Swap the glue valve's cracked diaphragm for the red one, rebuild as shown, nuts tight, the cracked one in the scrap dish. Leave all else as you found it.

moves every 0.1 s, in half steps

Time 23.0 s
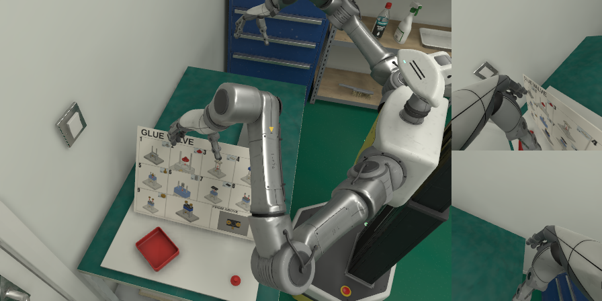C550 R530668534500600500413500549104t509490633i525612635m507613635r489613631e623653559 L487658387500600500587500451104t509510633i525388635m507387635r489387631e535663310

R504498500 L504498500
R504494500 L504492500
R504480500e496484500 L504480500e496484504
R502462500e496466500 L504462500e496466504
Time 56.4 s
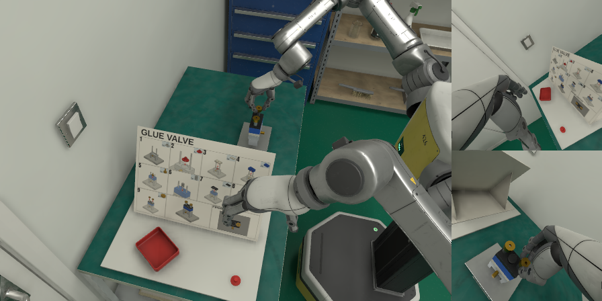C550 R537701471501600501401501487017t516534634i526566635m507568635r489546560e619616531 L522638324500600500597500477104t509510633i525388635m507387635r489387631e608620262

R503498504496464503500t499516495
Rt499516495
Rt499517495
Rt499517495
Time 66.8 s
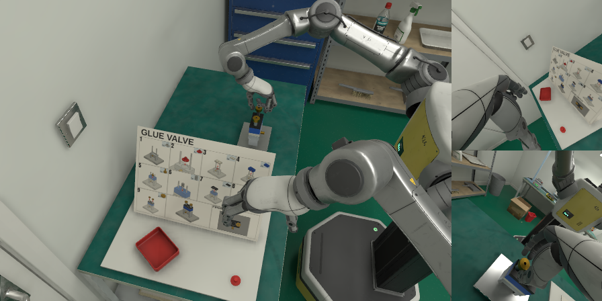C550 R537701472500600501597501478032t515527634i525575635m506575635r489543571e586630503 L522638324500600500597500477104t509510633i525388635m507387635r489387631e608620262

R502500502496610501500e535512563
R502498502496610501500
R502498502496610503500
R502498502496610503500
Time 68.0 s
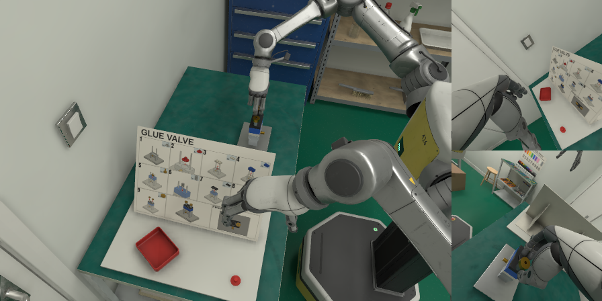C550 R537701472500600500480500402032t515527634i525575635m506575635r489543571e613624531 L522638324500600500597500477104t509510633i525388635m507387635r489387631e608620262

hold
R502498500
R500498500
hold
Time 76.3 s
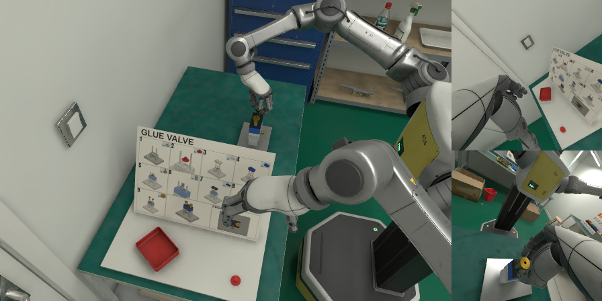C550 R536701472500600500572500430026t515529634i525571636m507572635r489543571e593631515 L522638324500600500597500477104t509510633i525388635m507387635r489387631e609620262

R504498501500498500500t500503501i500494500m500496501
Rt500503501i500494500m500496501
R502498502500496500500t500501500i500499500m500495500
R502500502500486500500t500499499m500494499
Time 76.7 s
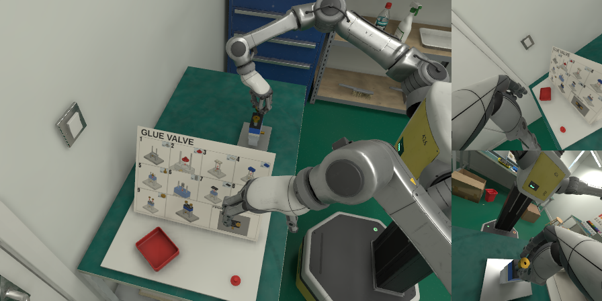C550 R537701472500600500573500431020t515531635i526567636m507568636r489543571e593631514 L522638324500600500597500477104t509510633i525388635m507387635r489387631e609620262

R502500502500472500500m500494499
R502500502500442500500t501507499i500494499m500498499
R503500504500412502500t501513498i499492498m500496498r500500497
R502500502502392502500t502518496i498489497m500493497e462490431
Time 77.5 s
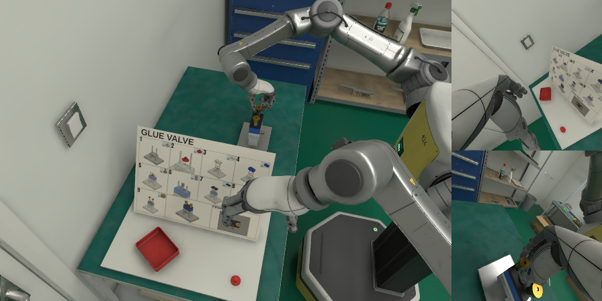C550 R537701472499600499591501542016t516533634i526566636m507565635r489543567e584626498 L522638324500600500597500477104t509510633i525388635m507387635r489387631e608620262

R504498501502386502500t501517495r500501497
R502498502502386502500t501518495r500501497
R503498504502386500500t501518495r500501497
R502498502502384500500t501518495r500501497e534458523
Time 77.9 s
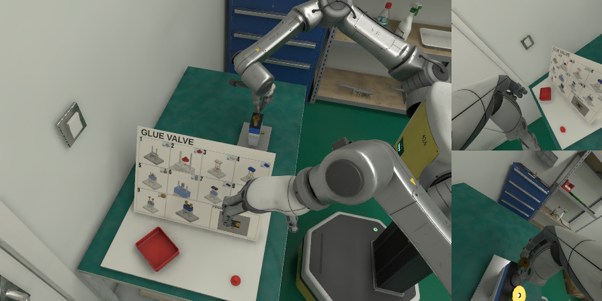C550 R537701472500600499532501595016t516533634i526566636m506565635r489544563e589617498 L522638324500600500597500477104t509510633i525388635m507387635r489387631e608620262

R504498501500384502500t501517495
R505498503500386502500t501518495r500501499
R505498503500388502500t501517495r500502499e557480561
R502500502500386500500t501518495m500494498
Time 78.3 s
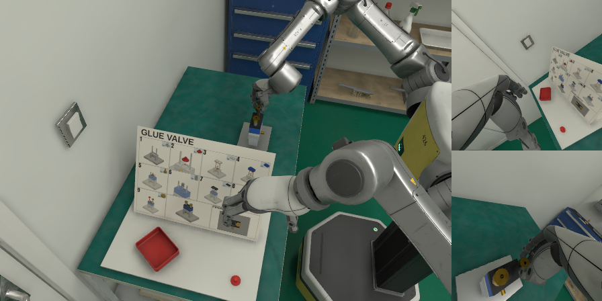C550 R537701472500600500453500588016t516533634i526566636m506565635r489546561e599610508 L522638324500600500597500477104t509510633i525388635m507387635r489387631e608620262

R504498501500386500500t501518495
R504498501498386502500t501518495e573514585
R504500501498386502500t501517495m500493497
R504500501498394500500t501517495
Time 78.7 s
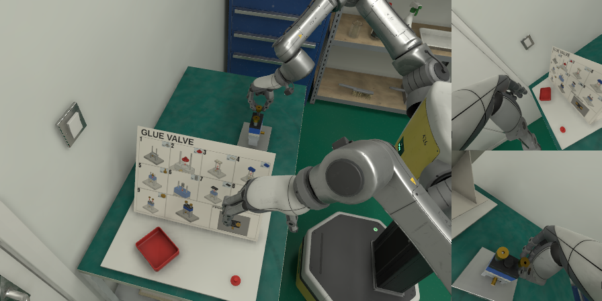C550 R537701472500600501404500526016t516533634i526566636m506565635r489547560e613612524 L522638324500600500597500477104t509510633i525388635m507387635r489387631e608620262

R504500501496404501500t501517495
R502500502496420501500t501517495i497489497
R503498504496454503500t501516495
Rt501516494
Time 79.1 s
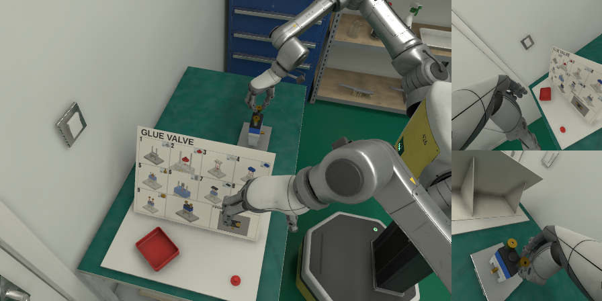C550 R537701472500600502404500473016t516534634i526567636m506565635r489547560e621619534 L522638324500600500597500477104t509510633i525388635m507387635r489387631e608620262

R504500501496498501500t500516495i498488496
Rt500516495
Rt500516495
R502498502t500516495
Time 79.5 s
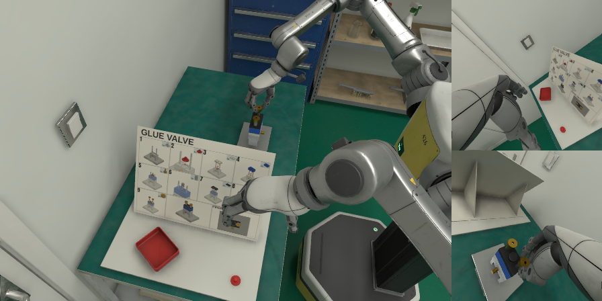C550 R537701472500600500404500472016t516534634i526566636m506565635r489547560e621620534 L522638324500600500597500477104t509510633i525388635m507387635r489387631e608620262

Rt500516495
R504496501t500516495m500494497
R504494501t499511497i498491497m500496498
R502492502t499512497
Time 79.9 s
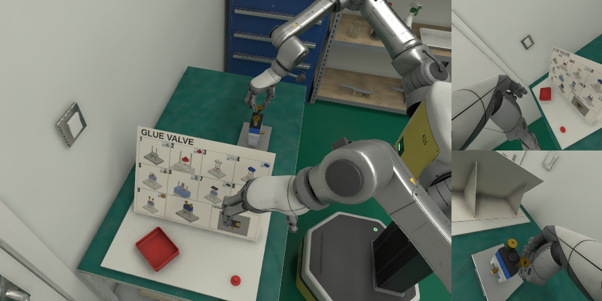C550 R537700472500600500404500472016t516534634i526566636m506566635r489547560e621620534 L522638324500600500597500477104t509510633i525388635m507387635r489387631e608620262

Rt500514496i498489497m500494498
Rt499512497i498491497m501495499
Rt499512497
Rt499512497
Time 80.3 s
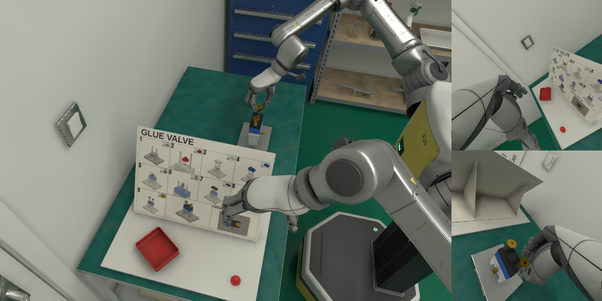C550 R537700472500600500404500472017t516533634i526566636m507566636r489547560e622620534 L522638324500600500597500477104t509510633i525388635m507387635r489387631e608620262

R504496501t499512496m500496498
R504486501t499513496
R507472503t499513496
R510456512500504500500t499513496i498490497m500495498e521482503
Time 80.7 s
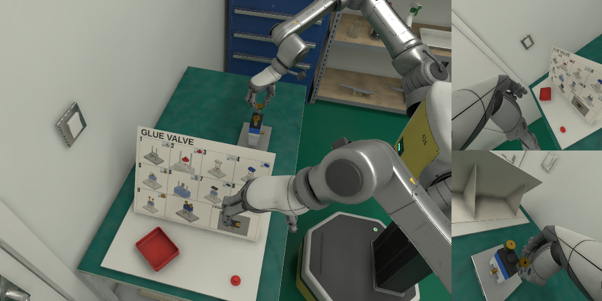C550 R537697472500600500404500472017t516533634i526566636m507566635r489547560e623619535 L522638324500600500597500477104t509510633i525388635m507387635r489387631e608620262

R517452528500508500500t499512496i498491497
R529464550500516500500t499512496
R541482572500522500500t499512496
R547492587500526500500t500513496
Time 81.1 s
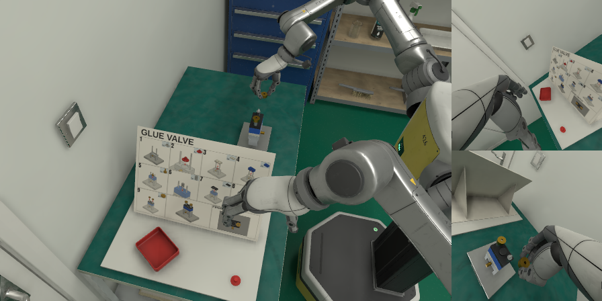C550 R542690482499600500402499482017t516533634i527566636m507566635r489547560e633617539 L522638324500600500597500477104t509510633i525388635m507387635r489387631e608620262

R550500591500526500500t500515496i498490497e576506528
R550508593500528500500t500517496i497489497m499494498e573508524
R550522589500528498500t500518495i497489496
R546540581502526498500t500517495
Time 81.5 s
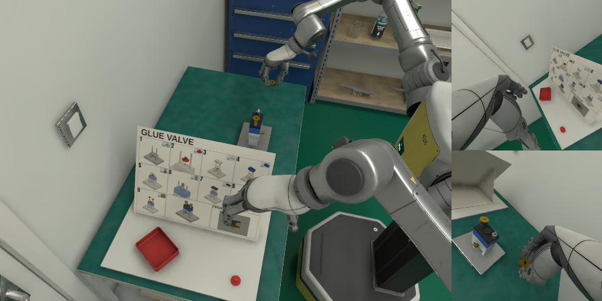C550 R552692500499600499400499502016t516533634i526566636m506566636r489547560e649619544 L522638324500600500597500477104t509510633i525388635m507387635r489387631e608620262

R538562569502520500500t500516495m500494497
R529580550502514500500t500516495
R520594533500510500500t500514496i498490497m500495498
R511600516500506500500t500516495i498489497e468518501
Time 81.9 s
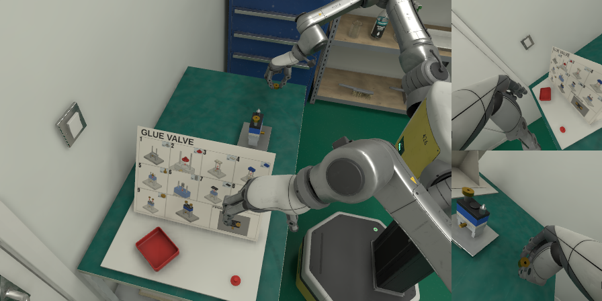C550 R558708512499600499401499513016t516533634i526566636m506565635r489547560e654625547 L522638324500600500597500477104t509510633i525388635m507387635r489387631e608620262

R505602505t500517495m500494498
R502598500t500517494i498488496
R502592500t500517495
R502574500t500517495
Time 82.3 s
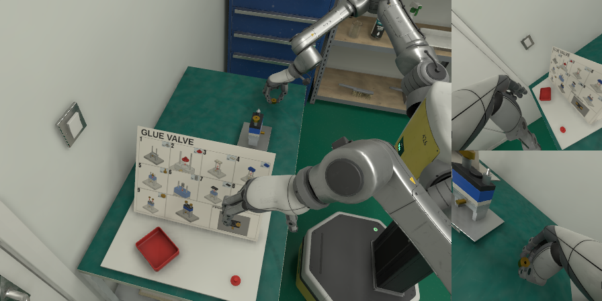C550 R558729512500600499401500514016t516534634i526566636m506565636r489547560e645630548 L522638324500600500597500477104t509510633i525388635m507387635r489387631e608620262

R502552498t500517494
R502530498t500517494
R502516498t499516495
R502506500t499512497i498491497m500496498
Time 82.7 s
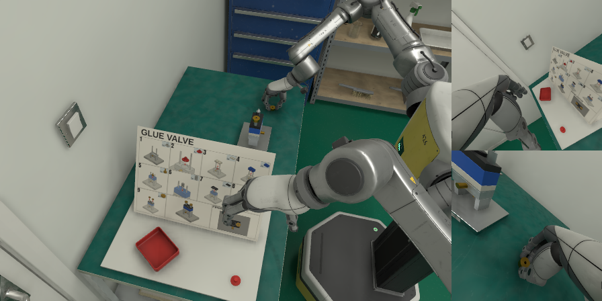C550 R558737512500600499401500514016t516533634i526566636m506565635r489547560e641634548 L522638324500600500597500477104t509510633i525388635m507387635r489387631e608620262

Rt499512497
Rt499513496
Rt499513496
Rt499509498i499494499m500498500
Rt500502500i500499500m500499500
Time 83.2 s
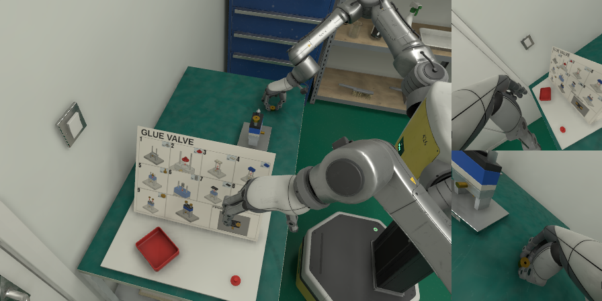C550 R558737512499600500401499514017t516533634i526566636m506565635r489547560e641634548 L522638324500600500597500477104t509510633i525388635m507387635r489387631e608620262

Rt500499500i500501500m500501500
hold
Rt500499500i500501500m500501500
Rt500499500m500501500
R502496500t499496500i500504500m500504500
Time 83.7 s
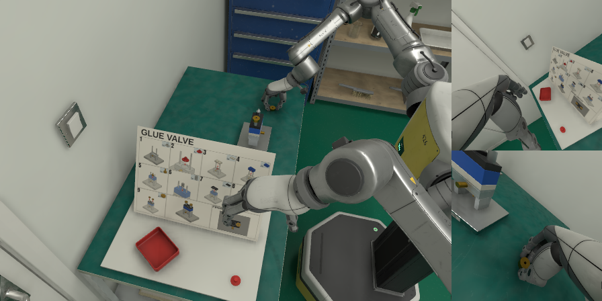C550 R558737512499600500401499514021t515530634i527568636m506567635r489547560e641634548 L522638324500600500597500477104t509510633i525388635m507387635r489387631e608620262

R502484500t499493500i499510499m500510500r500498504
R502466500t499494500r500497507
R502438500t500498500i499505499m500505500r500497507
R504414499r500499506e532462495
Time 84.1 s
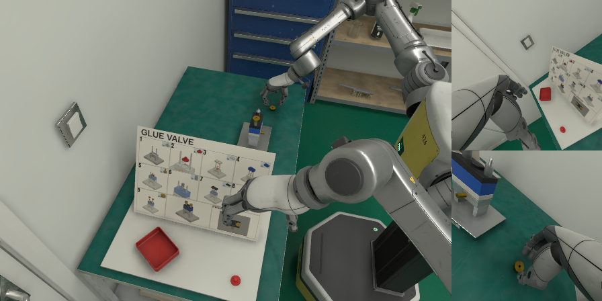C550 R558728512499600500401499514035t514525634i526577635m506576635r489544567e644631548 L522638324500600500597500477104t509510633i525388635m507387635r489387631e608620262

R502396500i500499500r500500504
R499388494500502500500r500500503
R493386483500506498500
R486392468500510498500r500500501
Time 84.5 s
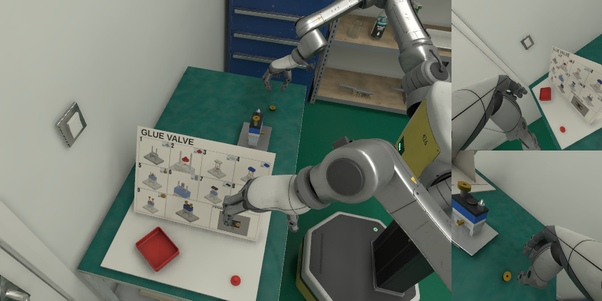C550 R557706510499600500401499517034t514525634i526576635m506576635r489544571e653624547 L522638324500600500597500477104t509510633i525388635m507387635r489387631e608620262

R476406445500520498500e463456476
R467426425500528500500e426448462
R458452408500534500500e396448447
R454474396500538500500e373452433
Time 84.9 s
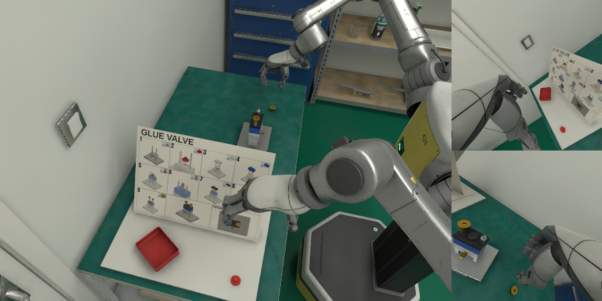C550 R550693495500600499407500537034t514525634i526576635m506576635r489544571e641614540 L522638324500600500597500477104t509510633i525388635m507387635r489387631e608620262

R451490395502538500500e364458418
R451496395502538500500e366466405
R453500394500540500500e373476396
R456500398500538500500
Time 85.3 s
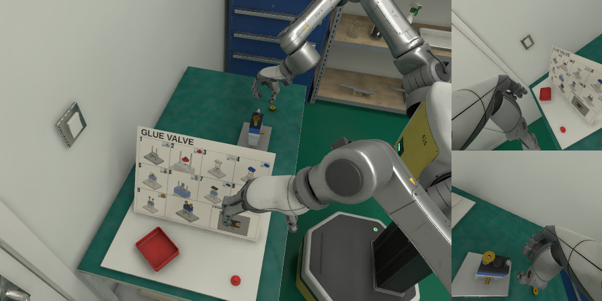C550 R540693473500600499421500561034t514525634i526576635m506576635r489544571e615607522 L522638324500600500597500477104t509510633i525388635m507387635r489387631e608620262

R460502409500534502500
R469508426500528502500
R480514453500518500500
R490516477500508500500
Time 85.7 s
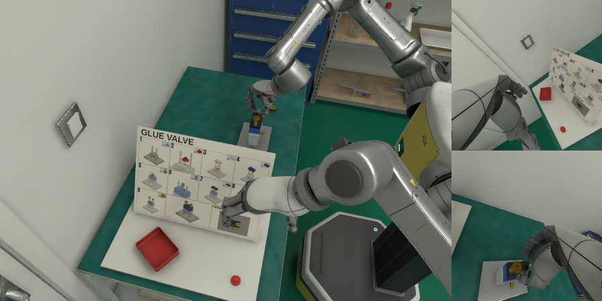C550 R534695459500600500433500574034t514525634i526576635m506576635r489544571e599607505 L522638324500600500597500477104t509510633i525388635m507387635r489387631e608620262

R499510494
hold
hold
hold
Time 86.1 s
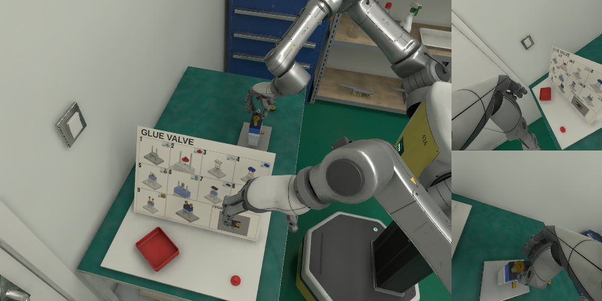C550 R533696459500600500433500574034t514525634i526576635m506576635r489544571e597608503 L522638324500600500597500477104t509510633i525388635m507387635r489387631e608620262

hold
hold
R500498502500502500500
hold
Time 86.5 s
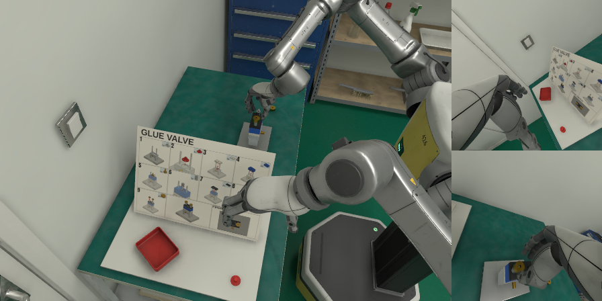C550 R533696459500600500434500575034t514525634i526576635m506576635r489544571e597608503 L522638324500600500597500477104t509510633i525388635m507387635r489387631e608620262

hold
hold
R504506501t500501500
R504512501500498500500t500505499i500498500m500498499
R502522502t500501500i500499500m500499500
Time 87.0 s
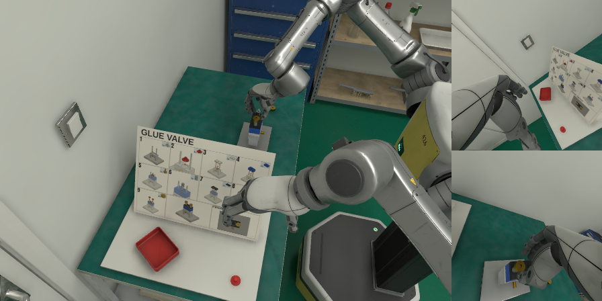C550 R533697459500600500433500575033t515526634i526576635m506575635r489544571e597608503 L522638324500600500597500477104t509510633i525388635m507387635r489387631e608620262

R502526502
R502522502
R502514502498508500500
R502506502498546500500
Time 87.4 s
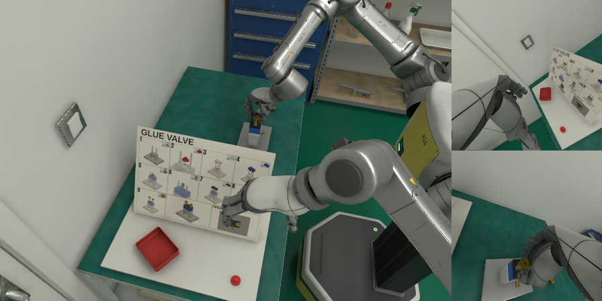C550 R533702459500600500434500575032t515527634i526575635m506575635r489544571e595611503 L522638324500600500597500477104t509510633i525388635m507387635r489387631e608620262

R502502502500586500500e457514438
R502500500502608500500
R502498500502614500500
R502498502500616500500
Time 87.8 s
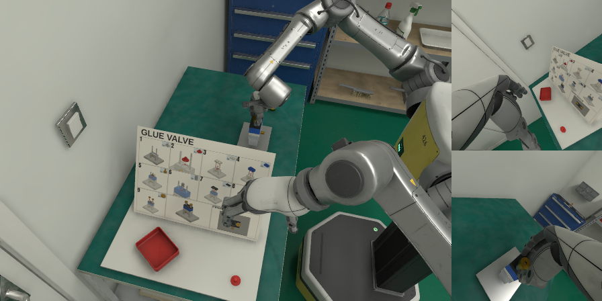C550 R533702459500600500497500600032t515527634i526575635m506575635r489544571e586615491 L522638324500600500597500477104t509510633i525388635m507387635r489387631e608620262

R502498502500616500500
R504500501500614498500e469538463
R504500501500614498500
R502496500500614500500e483540495
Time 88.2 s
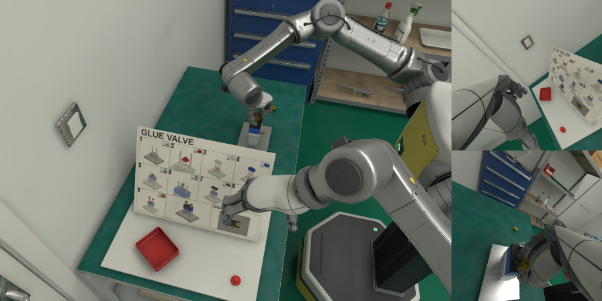C550 R533702459500600500571500570032t515527634i526575635m506575635r489544571e580623485 L522638324500600500597500477104t509510633i525388635m507387635r489387631e608620262

R503498504500614500500
R503498504498614500500
R503500504498614500500
R503500504498614500500
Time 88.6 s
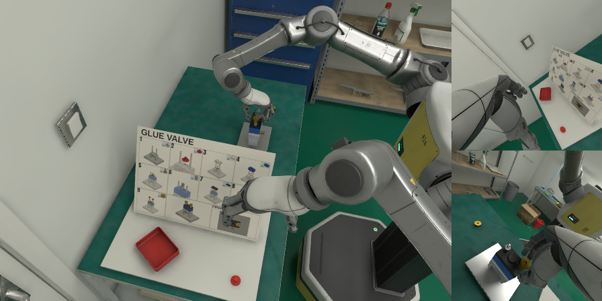C550 R533702459500600501600500497032t515527634i526575635m506575635r489544571e580631492 L522638324500600500597500477104t509510633i525388635m507387635r489387631e608620262

R503498504498616500500
R503498504496616501500
R503496504496616501500
R504496501496614501500
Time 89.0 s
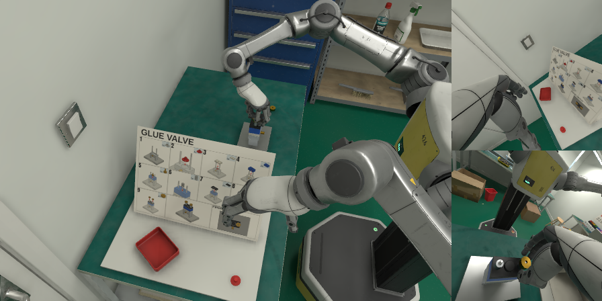C550 R533702459500600501566501425032t515527634i526575635m506575635r489544571e588632509 L522638324500600500597500477104t509510633i525388635m507387635r489387631e609620262

R504496501496608501500
R504496501496570503500
R502496502496528503500
hold
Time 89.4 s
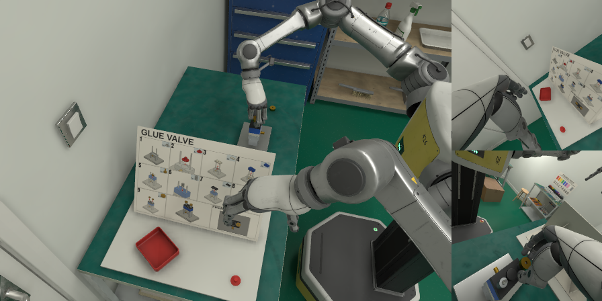C550 R533702459500600500522500402032t515527634i526575635m506575635r489544571e598629519 L522638324500600500597500477104t509510633i525388635m507387635r489387631e609620262

hold
Rt500502500i500499500m500498500
R504496501500500500500t501505500i500496500m500495500
Re497496494
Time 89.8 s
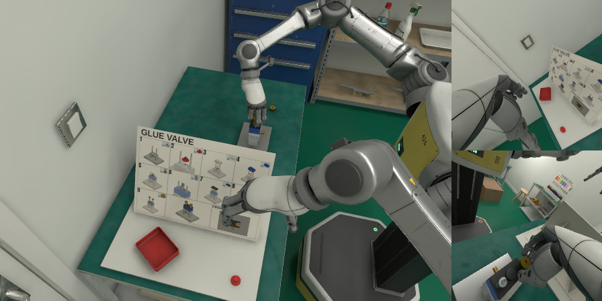C550 R533702459500600500521500402029t515528634i526574635m506573635r489544571e598629520 L522638324500600500597500477104t509510633i525388635m507387635r489387631e608620262

Rt501505500i500496500m501495500
Rt501504500i500496500m501495500
R502500502500498500500t501504500i500496500m500495500
R502500502500494500500t500499500i500496500m500500499
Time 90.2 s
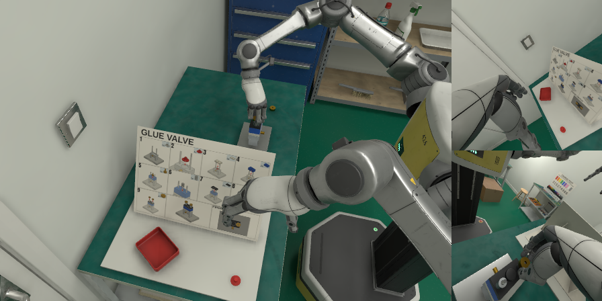C550 R533702459500600500522500402020t515532635i526569635m507568636r489544571e598629519 L522638324500600500597500477104t509510633i525388635m507387635r489387631e608620262

R502500502500484500500i500495500m500500499
R502500502500468500500t501507498i499498499m500495498
R503500504500438500500t502518495i499494497m499490497r500500497
R503500504500410502500t502522493i498491496m499488496
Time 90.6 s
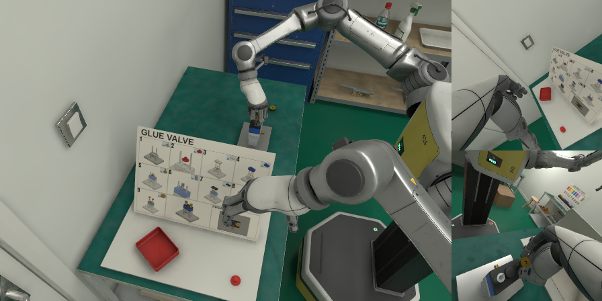C550 R533702459500600499545500411018t516533634i525567635m507568635r489544571e593631515 L522638324500600500597500477104t509510633i525388635m507387635r489387631e609620262

R500498502500394502500t502523492i498489496m499487495r500500497
R502498500502392500500t502525491i498488496m500486494r500500497e439512407
R502498500504392499500t502526490i498487496m500484493r500500497
R502498500504390499500t502527490r500500497
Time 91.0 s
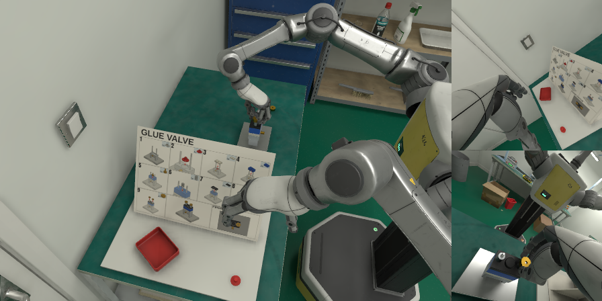C550 R533702459499600499594500465016t516534634i525566635m507568635r489544566e583633499 L522638324500600500597500477104t509510633i525388635m507387635r489387631e608620262

R502498502502390500500t502527490r500501497
R502498502502390502500t502527489r500501497e483472438
R502498502502392502500t502527489i498489496r500501497
R502498502504392501500t502527489r500501497
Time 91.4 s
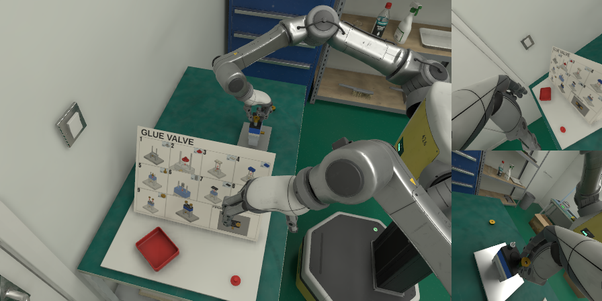C550 R533702459500600498591501541016t516534634i525565635m507567635r489545562e579628488 L522638324500600500597500477104t509510633i525388635m507387635r489387631e608620262

R502498502504390501500t502527489
R502498502502390502500t502527490r500501499
R502496502500392502500t502527490e523450502
R502496502500394500500t502528490
